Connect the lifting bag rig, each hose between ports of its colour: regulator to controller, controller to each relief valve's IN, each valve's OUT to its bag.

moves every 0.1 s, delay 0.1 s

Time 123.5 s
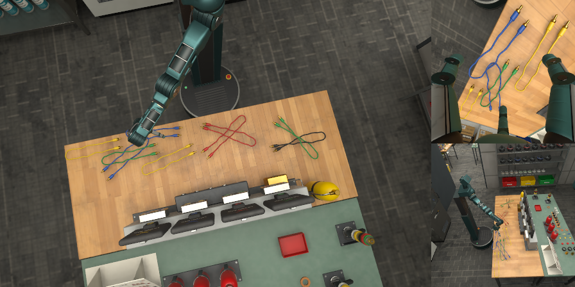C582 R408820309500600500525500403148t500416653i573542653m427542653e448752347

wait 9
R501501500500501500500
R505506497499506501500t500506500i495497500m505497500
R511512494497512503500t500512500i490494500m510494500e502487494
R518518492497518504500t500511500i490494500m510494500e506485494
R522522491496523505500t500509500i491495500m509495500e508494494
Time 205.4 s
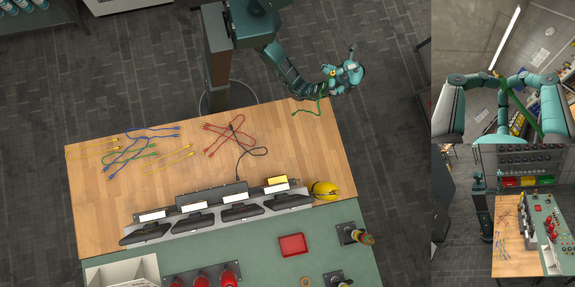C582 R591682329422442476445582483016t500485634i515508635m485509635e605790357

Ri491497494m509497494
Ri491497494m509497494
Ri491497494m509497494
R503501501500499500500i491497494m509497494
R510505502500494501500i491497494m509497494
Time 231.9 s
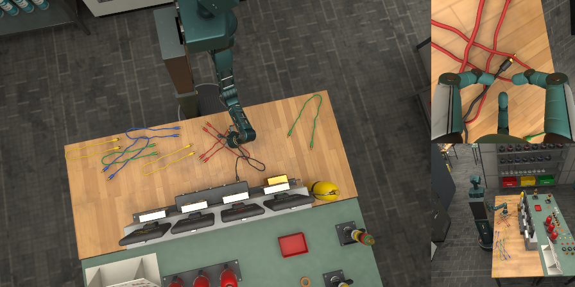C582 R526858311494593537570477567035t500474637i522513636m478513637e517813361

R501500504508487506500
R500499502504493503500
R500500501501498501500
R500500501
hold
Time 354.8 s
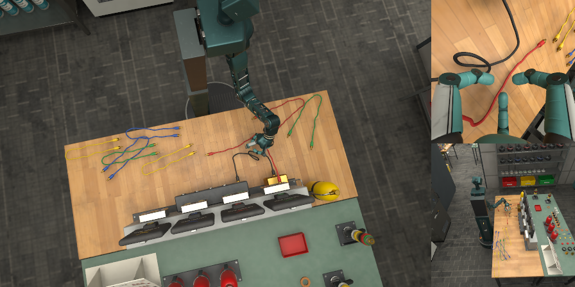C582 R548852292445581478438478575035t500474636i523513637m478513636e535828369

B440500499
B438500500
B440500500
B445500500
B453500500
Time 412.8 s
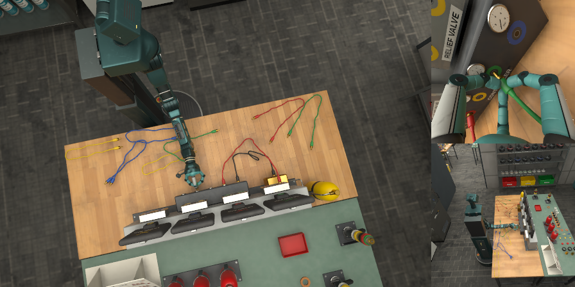C582 R471861235520550416490587549014t500487634i514508636m485509636e436830352

R501495499499501500500i483497489m517496488
R501495499498500500500i483497489m518495487
R501496498497500500500i483497490m517496489
Ri483497490m517496489
Ri483497490m517496489
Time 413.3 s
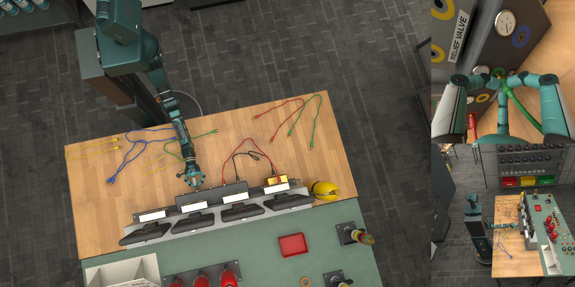C582 R471859235518548414489588547013t500488634i514508636m485509636e436830352

Ri483497490m517496489
Ri483497490m517496489
Ri483497490m517497489
R500499499t500502499i481496487m520495486
R500498500i481496487m520495486
R500497499i481496487m519495487
R500498498i482496488m519496488
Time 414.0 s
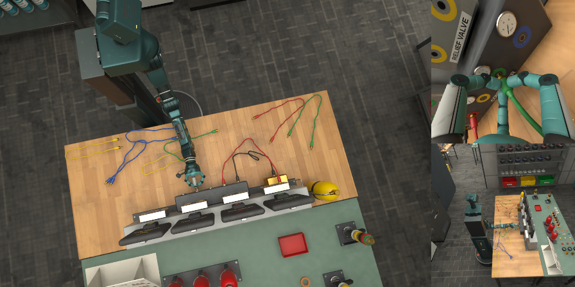C582 R471859235518547414489588546013t500489634i514508636m485509636e436830352

R500498497t500501499i482497488m518496488
R501498495i482497488m518496488
R501499494i482497488m518496488
R501499494i481496487m519496487
R501499495t500502499i479495485m521494485
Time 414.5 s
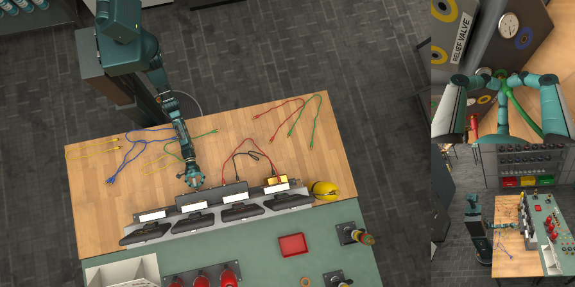C582 R472859233518547414489588546013t500489633i514508636m485509636e436829351

R501499496500500500500i479495485m521494485
Rt500503498i478494484m522494484
Ri479495485m521494485
Ri479495485m521494485
Rt500503499i479495485m521494485
Ri478495485m521494485
R500499498t500501499i488496492m512496492
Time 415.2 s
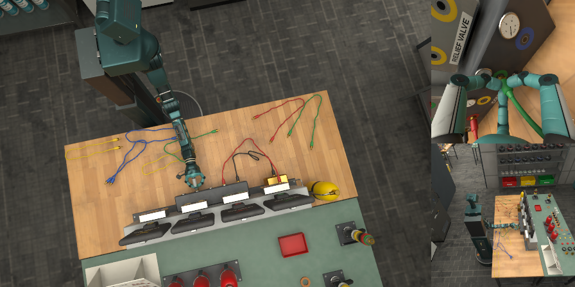C582 R472859233518548414489588546013t500489633i514508636m485509636e437829350

R500500500t500500499i498499500m502499500
R499500501t500499500i501500500m499500500
Rt500498500i501501500m499501500
R500501502t500497500i502501499m498501499
R499502507t500496500i502501499m498501499
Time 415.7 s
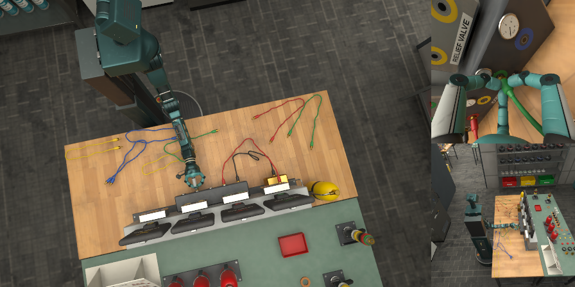C582 R471859233518547414489588546016t500488632i516509637m483510636e436829351

R498502511t500491502i505503500m494503500
R498502512t500491503i505503500m496503501
R499501509t500493503i503502500m498501501
R500501505499500499500
Rt500498501
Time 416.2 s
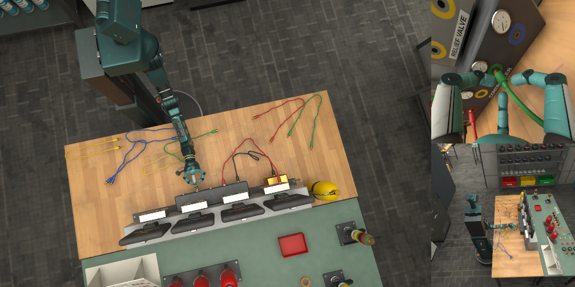C582 R471859238519547414489588546030t500478635i521512636m479512636e435831355

R500500500500500500500
hold
hold
Rt500505500i496498500m504497500
hold
Ri496498500m504497500
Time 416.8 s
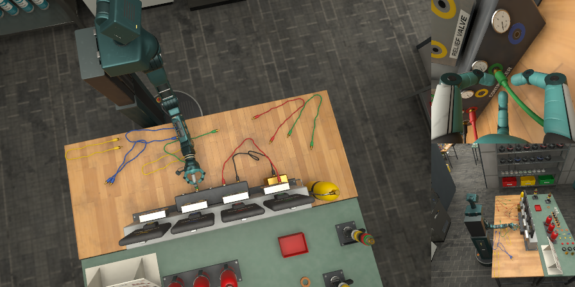C582 R471859238519547414490588546029t500477636i520512636m480511637e435831356

Rt500503500i496498500m505497500
Rt500503500i496498500
R500500500i496498500m505497500
Rt500503500i496498500m505497499
Rt500504500i496498500
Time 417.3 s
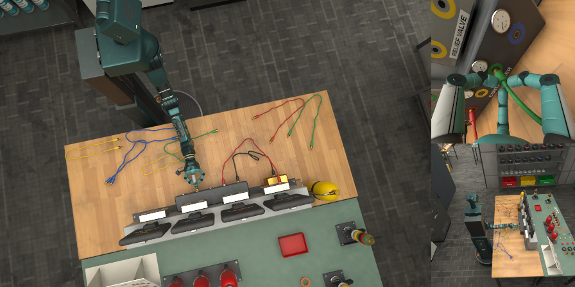C582 R471859238519547414490588546015t500483636i514508636m487508637e435831356

Ri496498500m504497500
Rt500504500i496498500m504498500
Rt500499500i495497500m504498500
Ri499499499m505497499
Rt500504498i494497496m506497496
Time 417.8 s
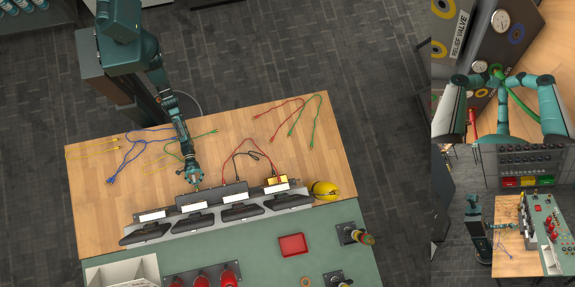C582 R471859239519547414490588546008t500486637i511506638m491505638e435831356

Rt500505498i494496495m506496495
Rt500505498
Rt500503498m505497496
R500501498
R501501496
R501501493
R502501490
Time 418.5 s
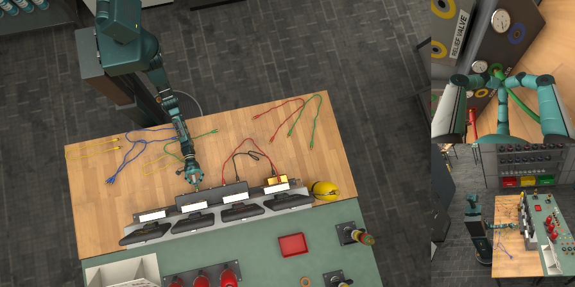C582 R471859238519547414490588545007t500487635i511506637m491505636e435831355

R502501488
R502502486i495497497
R502502485
R502503489
R502503489
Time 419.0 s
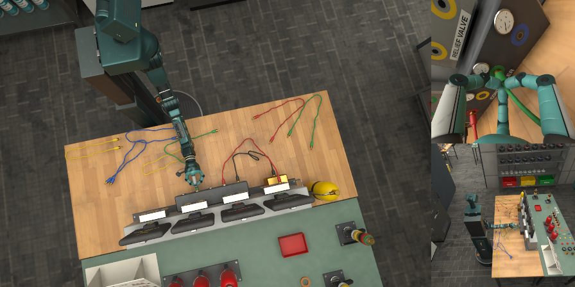C582 R471859236519546413490589545007t500487634i511506635m491505635e436830352

hold
hold
R501501495
R500500499500500500500
R500501501
R499501501
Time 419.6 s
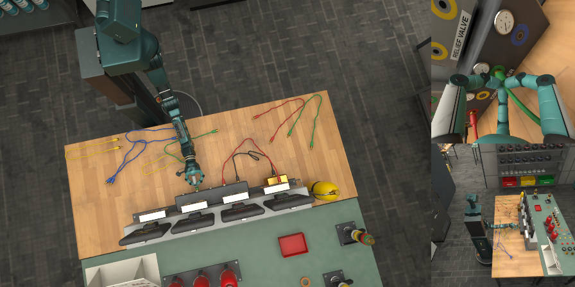C582 R471859236519546413490589545007t500487635i511506636m491505636e436830354

hold
R500501500
hold
hold
hold
hold
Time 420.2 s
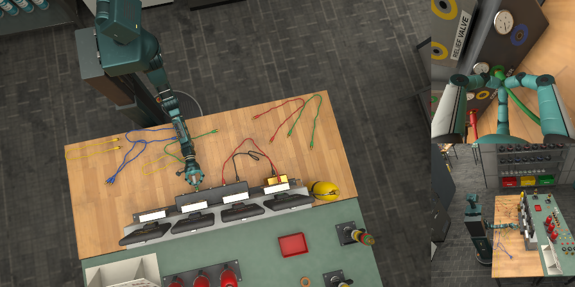C582 R471859237519546413490589545007t500487636i511506637m491505636e435830354

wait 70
Ri495497497m505497497
Rt500499499i499500498m500500498
Rt500492501i507504500m492505500
Rt500488501i511506500m487507500
Rt500489501i511506500m487508500
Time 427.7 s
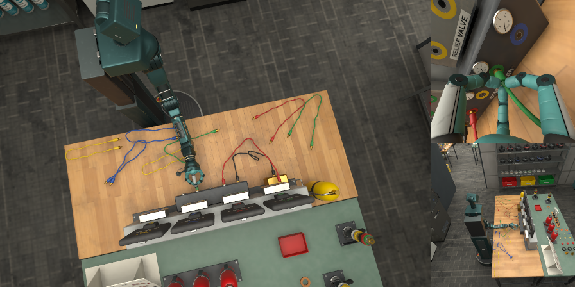C582 R471859237519546413490589545011t500485636i512507636m490506636e435830354

Rm492505500
Ri503502500
hold
hold
hold
R499499501
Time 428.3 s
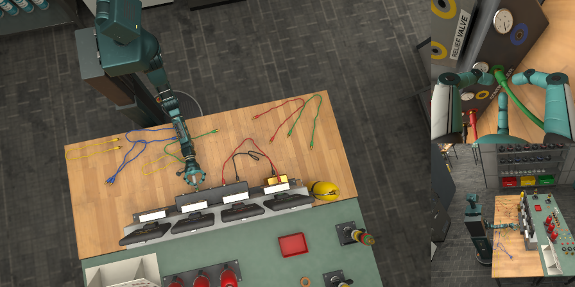C582 R471859237519546413490589545035t500474636i522513636m477513636e435830354

R498496506
R497491513
R495483525
R494477535501498501500
R499478539503492503500
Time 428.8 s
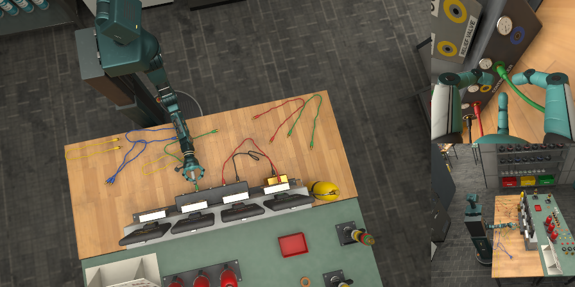C582 R469854245519547414489588545035t500474637i522513636m477513636e433832361

R504485537506487505500
R507492530506485506500
R510495523505485505500
R511496520503485504500
R512497523504483505500
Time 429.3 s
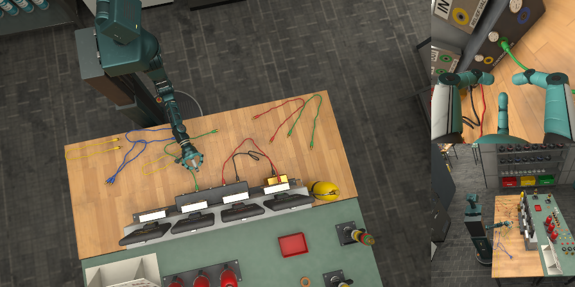C582 R473848262534556425470582548035t500474637i522513636m477513636e427834376

R514500530506479506500
R515502534506475506500
R515503535506473506500
R515504535505472506500
R514504535505472505500
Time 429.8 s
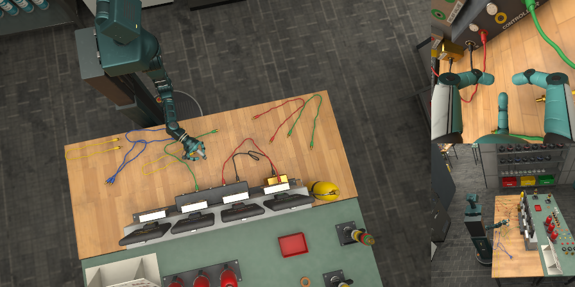C582 R481849280554568450442573536035t500474636i522513636m477513636e426834379

R512504536505472504500
R511505536504473505500
R510507536504473505500
R509510535504472505500
R508513534504472505500
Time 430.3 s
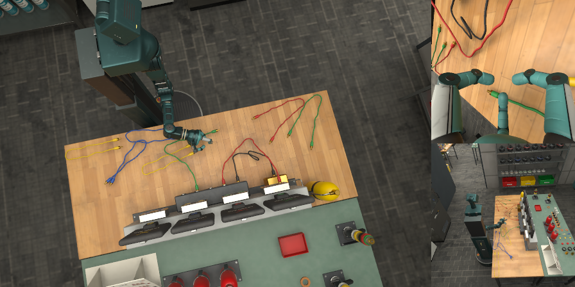C582 R487852301564575486425565506035t500474637i522513636m477513636e427834374

R508515532504472505500
R507514528504475504500
R504511521503481503500
R502507513503488502500
R501503506
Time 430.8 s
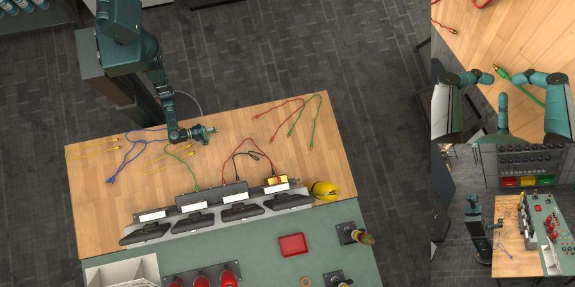C582 R490859316558580517424560476035t500474637i522513636m477513636e429833366

hold
R500500500500500500500
hold
R504506501
R512515504
R516520506
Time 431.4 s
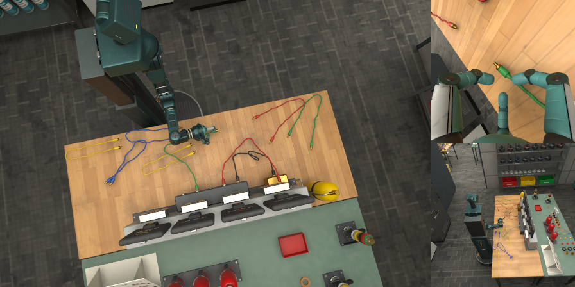C582 R491860317557580519424560474035t500474636i522513636m477513636e429833365

R515520506
R512516505
R508510504
R504506502500501500500
hold
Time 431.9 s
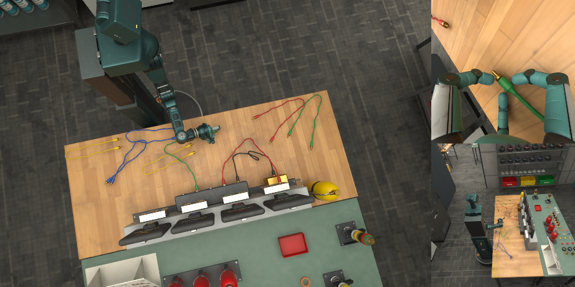C582 R498869320557580519424560475035t500474637i522513636m477513636e430833367

Rm500500501
hold
R501502500500500500500
Rt500507500i496497500m504498500
Rt500511500i491495500m509495500
R501503500t500501499i498499499m502499499
R500503500t500501498i496498497m505497497
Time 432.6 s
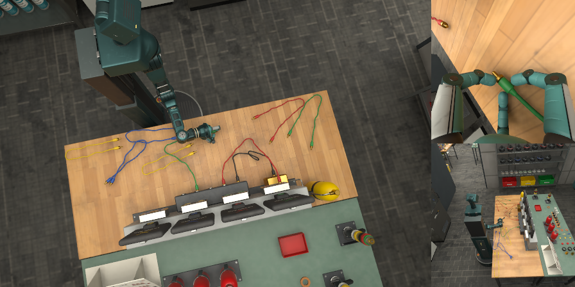C582 R499870320557580519424560475027t500480637i519511636m480511636e430833367

R500503500t500501498i496498497m504498497
R500504499t500504499
Rt500504499i496498499m504498499
Ri496497498m505497498
R500501500t500502499i495497498
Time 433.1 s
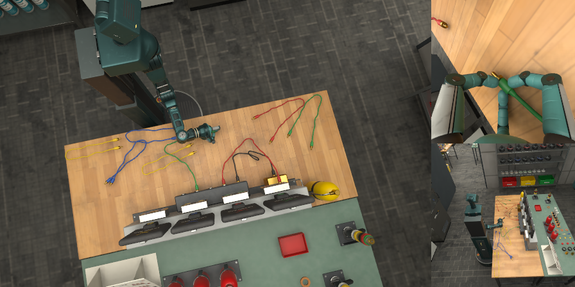C582 R499870320557580519424560475019t500483635i516509634m484509634e430833367

R500498500t500502499i494497497m506497497
R500492500
R500486500
R499486500
R500488500
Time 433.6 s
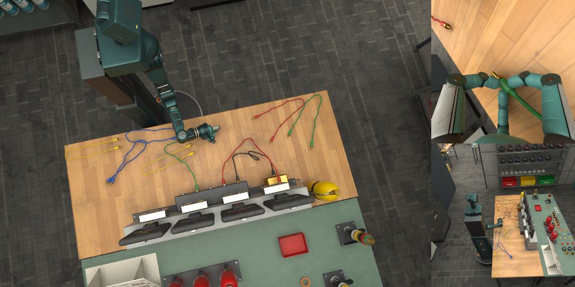C582 R499867320557580519424560475017t500485634i515509635m484509635e430834367

R500488500
R500486500
R500487500
hold
R500499500
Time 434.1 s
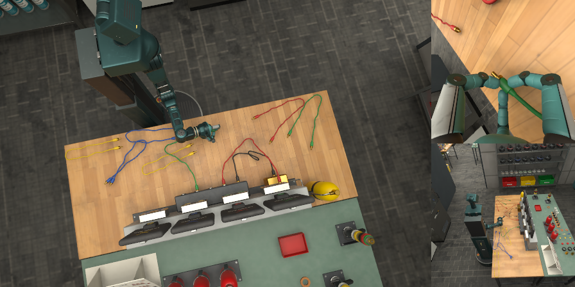C582 R499860320557580519424560475017t500485634i515509635m484509635e430833367

hold
hold
R491490494502503496500t500503498i491495494m509495494
R482479487503505492500t500505497i489494492m511493492
R473468480503507488500
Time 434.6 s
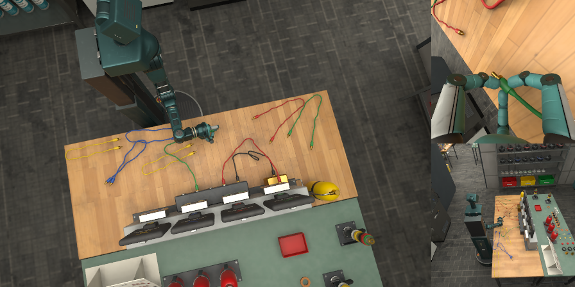C582 R496857318561577519426564478017t500486633i515509635m484509635e430833366

R467460476503509486500t500502499i488493492m512493492
R464457476502509486500t500500501
R466455477500508486500m512493491
R469452478498507488500i488494491m513493491
R472451478497506490500i488494491m513493491
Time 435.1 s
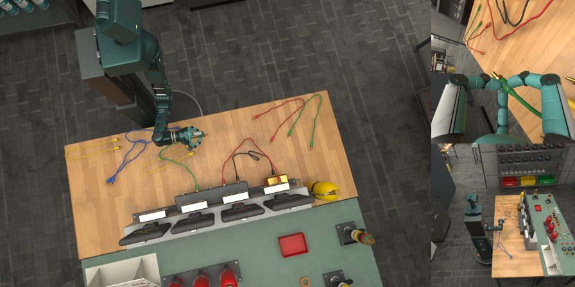C582 R479833306581558509443581490015t500489631i515509635m484509635e426833363

R477449478497506491500m513493490
R482447478497506491500i488494490m513494490
R486445479496507492500i487494490m513494490
R490444480496507492500t500499502i487494490m513494490
R497443483497508490500i487494490m513494490
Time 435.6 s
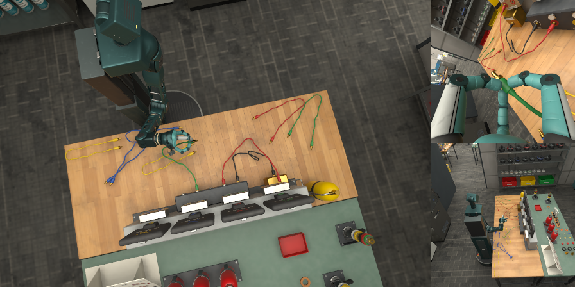C582 R469804293589545496455589491015t500489631i515509635m484509636e421830350

R504443484496510488500i487494490m513494490
R514445485496514486500i487494490m513494489
R524449486496517485500i487494490m514494489
R533457489496520483500i487495490m514494489
R537465491496521482500i487495490m514494490
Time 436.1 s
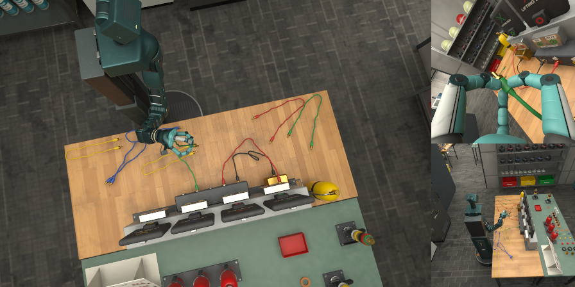C582 R475774284593521471476597493015t500488632i515509635m484509635e422827343

R537476492498520482500i487495490m514494490
R537488492501518483500i487495490m514494490
R540508491504516487500t500499502i486495490m514494489
R544526489507515491500i486495490m514495489
R543540490508514496500i486495490m514495489
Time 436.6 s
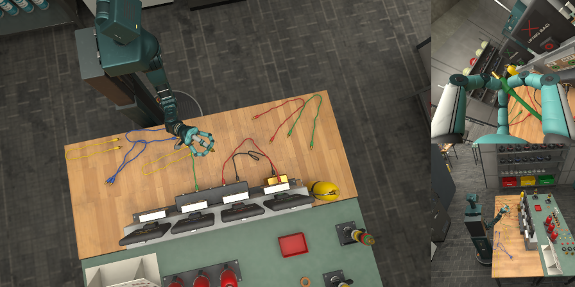C582 R496767278581497441503600499015t500488633i515509635m484509635e433831356

R539547490509512501500i486495490m514495490
R532551487510512503500i486495490m514495490
R526552483511512504500i486495490m514495490
R524554480510512505500i486495490m514495490
R523554478510512506500i486495490m514495490
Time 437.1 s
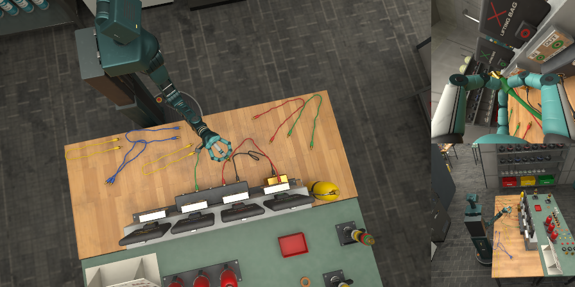C582 R514794270565511425502599516015t500488633i515509635m484509635e438832363

R522552475510512507500i486495490m514495490
R522551472510513508500i486496490m514495490
R521549469510514509500i486496489m514495489
R520546466511514510500i486496489m514495489
R519540464511514510500i486496489m514495489
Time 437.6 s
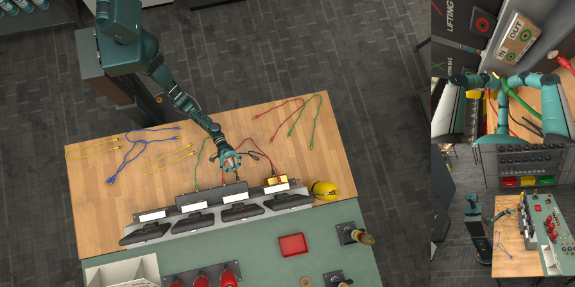C582 R526821255542533415494594534015t500488633i515509635m484509635e450828355

R516533465510514510500i486496490m514495490
R511522471508511508500i486496490m514495490
R506512480506507506500i486496490m514495490
R502505491i486496489m515495489
R500501498501501501500t500499501i486496489m515495489
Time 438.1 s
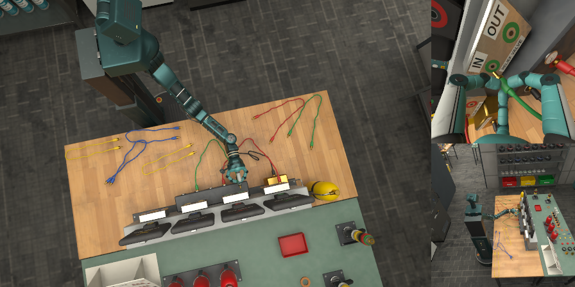C582 R532835240519549415490587548015t500488633i515509635m484509635e468814341

Ri486496489m515496489
Ri485496489m515496489
R500500499i485496490m515496490
R500501496i486496490m515496490
R499501492i486496490m515496490
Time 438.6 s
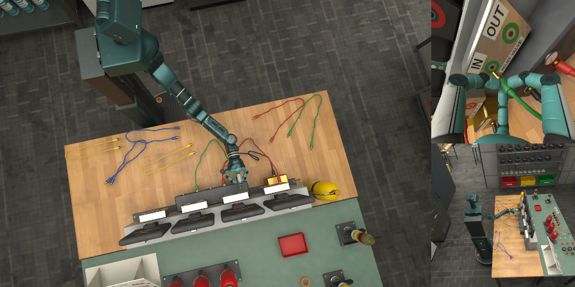C582 R531835240518550415489587549016t500487634i515509635m484509635e469813340

R500501492i485496490m515496490
R500501494i485496489m515496489
R501500495i485496489m515496489
R501499496i485496490m515496490
R501497497500501500500i486496490m514496490
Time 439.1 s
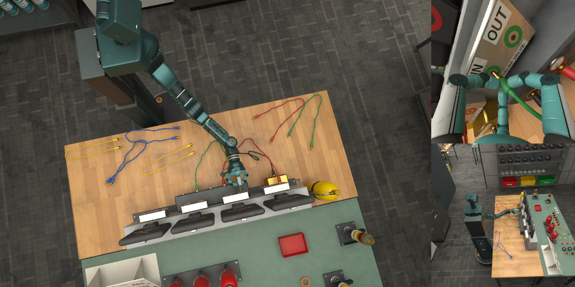C582 R532835236518550415489587549016t500487634i515509635m484509635e471810337

R501495498499502501500i485496489m515496490
R501494499497501500500i485496489m515496490
R500494499495500499500i486496490m514496490
R500496499494501499500i486496491m514496491
R500497499494501499500t500504496i490494493m510494493
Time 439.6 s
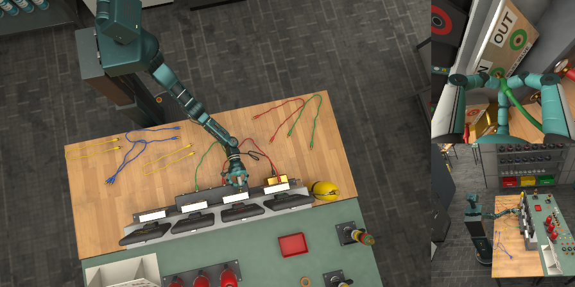C582 R532833235517545413490589544015t500486634i515508634m485509634e472809337

R500498499496500499500
Ri490494494
Rt500501499
R500499499t500501500i489494493m511494493
Rt500503498i486492490m514492490
